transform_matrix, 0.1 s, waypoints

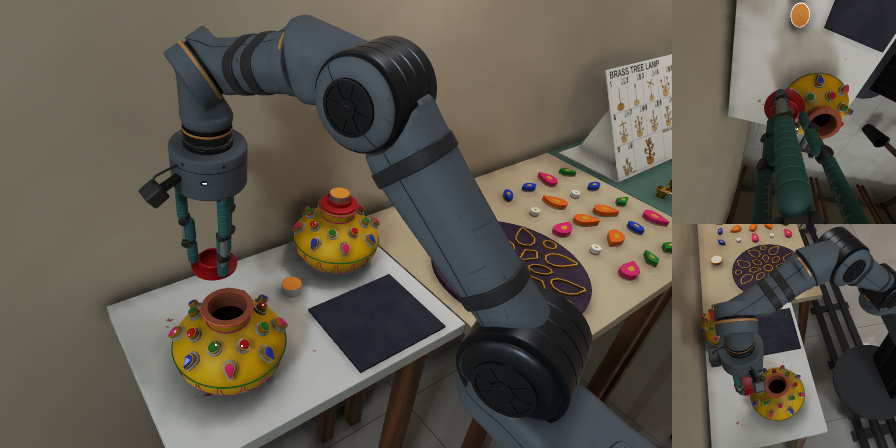R 646 140 919, 7 1 -100, -50 -86 -4, 46. Base. Camera 69 353 1426, 64 -49 -59, -56 -82 7
matrix: 0.862 -0.502 0.065 0.646 -0.504 -0.864 0.006 0.140 0.053 -0.038 -0.998 0.919; gripper: 0.046
base: 0.000 0.000 0.000

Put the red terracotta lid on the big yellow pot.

matrix: 0.862 -0.503 0.056 0.610 -0.505 -0.863 0.011 0.149 0.043 -0.038 -0.998 0.943; gripper: 0.039
